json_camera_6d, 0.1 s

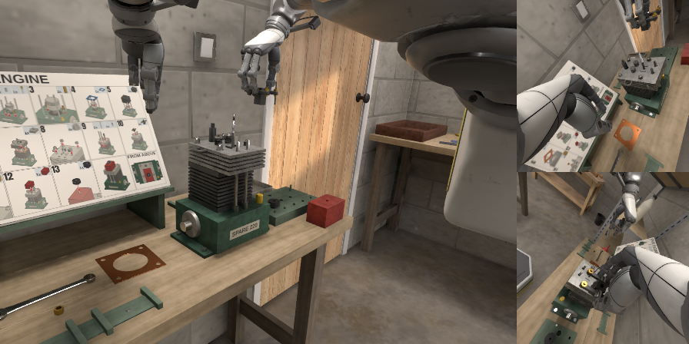R 5 -203 830, -6 95 29, -69 17 -70, 41, tips 14 22 134, 27 80 135, 6 78 135, -11 46 60. L -189 -123 601, -6 96 29, 20 30 -93, 11, tips 15 -31 134, 17 -70 136, 6 -47 80, -11 -43 71. Base. Camera 422, 6 -95 -29
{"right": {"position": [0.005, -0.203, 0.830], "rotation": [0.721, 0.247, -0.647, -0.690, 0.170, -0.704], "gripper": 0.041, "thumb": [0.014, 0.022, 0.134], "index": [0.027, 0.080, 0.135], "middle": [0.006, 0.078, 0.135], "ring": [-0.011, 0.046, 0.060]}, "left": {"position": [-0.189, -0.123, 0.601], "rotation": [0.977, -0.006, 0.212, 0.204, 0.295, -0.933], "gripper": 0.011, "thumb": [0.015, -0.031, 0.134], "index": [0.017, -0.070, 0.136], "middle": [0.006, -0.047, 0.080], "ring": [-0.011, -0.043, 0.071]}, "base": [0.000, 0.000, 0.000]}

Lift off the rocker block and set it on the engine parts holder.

{"right": {"position": [0.037, -0.200, 0.876], "rotation": [0.721, 0.243, -0.648, -0.690, 0.174, -0.703], "gripper": 0.026, "thumb": [0.014, 0.043, 0.129], "index": [0.024, 0.067, 0.133], "middle": [0.006, 0.068, 0.132], "ring": [-0.011, 0.045, 0.061]}, "left": {"position": [-0.189, -0.123, 0.601], "rotation": [0.977, -0.006, 0.212, 0.204, 0.295, -0.933], "gripper": 0.011, "thumb": [0.016, -0.031, 0.135], "index": [0.017, -0.069, 0.136], "middle": [0.006, -0.047, 0.080], "ring": [-0.011, -0.043, 0.071]}, "base": [0.000, 0.000, 0.000]}
